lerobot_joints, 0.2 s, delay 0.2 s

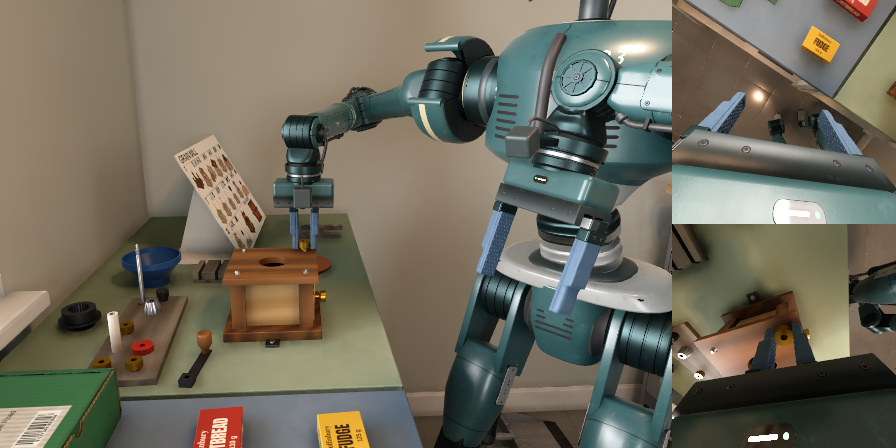R joints 114 112 -126 136 -106 87 161, 239 -405 132, 0 0 -100, -72 69 0, 23. L joints 88 40 -84 136 -106 90 75, 351 92 232, 30 -11 -95, -34 -94 0, 102. Torso joints 439. Base. Camera 845 333 444, -66 -70 -28, -73 68 0
{"right_j1.pos": 114.3, "right_j2.pos": 112.0, "right_j3.pos": -126.2, "right_j4.pos": 135.7, "right_j5.pos": -106.1, "right_j6.pos": 86.9, "right_j7.pos": 161.0, "right_grip.pos": 21, "left_j1.pos": 88.0, "left_j2.pos": 40.3, "left_j3.pos": -84.4, "left_j4.pos": 136.1, "left_j5.pos": -105.7, "left_j6.pos": 89.5, "left_j7.pos": 75.0, "left_grip.pos": 92, "t1.pos": 438.9, "forward.pos": 0.0, "left.pos": 0.0, "turn_left.pos": 0.0}

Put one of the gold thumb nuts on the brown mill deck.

{"right_j1.pos": 113.5, "right_j2.pos": 111.7, "right_j3.pos": -124.9, "right_j4.pos": 135.9, "right_j5.pos": -105.3, "right_j6.pos": 87.1, "right_j7.pos": 158.2, "right_grip.pos": 12, "left_j1.pos": 87.9, "left_j2.pos": 40.5, "left_j3.pos": -84.4, "left_j4.pos": 136.2, "left_j5.pos": -105.9, "left_j6.pos": 89.5, "left_j7.pos": 75.1, "left_grip.pos": 92, "t1.pos": 439.5, "forward.pos": -0.1, "left.pos": -0.1, "turn_left.pos": 0.0}
